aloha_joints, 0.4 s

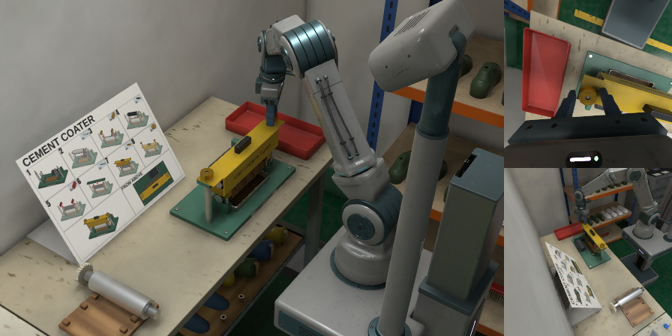R joints 0 28 -38 100 20 58 109, 496 -244 179, 0 0 -100, -43 90 0, 46. Torso joints 484. Base. Camera -352 1030 1208, 46 -64 -62, -81 -59 1
[0.005, 0.493, -0.669, 1.751, 0.352, 1.019, 1.897, 0.42, 0.484, 0.000, 0.000, 0.000]

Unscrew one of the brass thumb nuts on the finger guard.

[0.011, 0.490, -0.666, 1.755, 0.360, 1.014, 1.889, 0.22, 0.484, 0.000, 0.000, 0.000]
